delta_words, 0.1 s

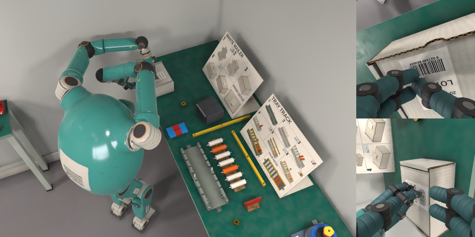R -245 1448 1317, 74 57 35, -52 82 -24, 30, tips 0 -24 145, 12 23 147, -12 23 146. L -169 1507 1398, 25 95 -19, 2 19 98, 0, tips 0 4 145, 12 -4 147, -12 -6 146. Base. Camera 1614, -2 81 59, 100 2 0

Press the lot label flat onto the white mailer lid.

R right 0 open 1t500500500i500499500m500500500 L down 7t500497498i500502499m500500499 B500500500
